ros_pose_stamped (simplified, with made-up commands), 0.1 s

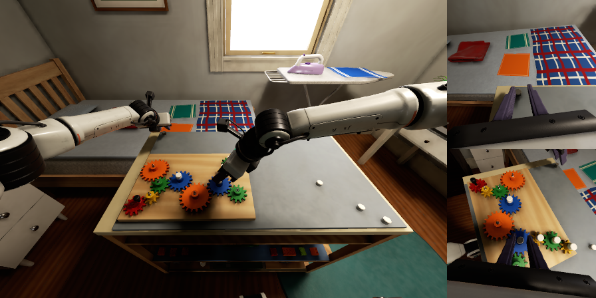R 451 -27 92, 27 39 -88, 82 -58 0, 29. L 796 223 59, 70 3 -72, 4 -100 0, 33. Base. Camera 152 -8 491, 73 -8 -68, -10 -99 0
right_pose: {position: {x: 0.4514, y: -0.0270, z: 0.0917}, orientation: {x: -0.862, y: -0.444, z: -0.217, w: 0.114}}
right_gripper: {position: 0.0295}
left_pose: {position: {x: 0.7959, y: 0.2231, z: 0.0591}, orientation: {x: -0.927, y: -0.020, z: -0.376, w: 0.008}}
left_gripper: {position: 0.0329}
base: {forward: 0.0000, left: 0.0000, turn_left: 0.000}

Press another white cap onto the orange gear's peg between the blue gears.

right_pose: {position: {x: 0.4501, y: -0.0489, z: 0.1037}, orientation: {x: -0.866, y: -0.437, z: -0.218, w: 0.112}}
left_pose: {position: {x: 0.7958, y: 0.2232, z: 0.0593}, orientation: {x: -0.927, y: -0.020, z: -0.376, w: 0.008}}
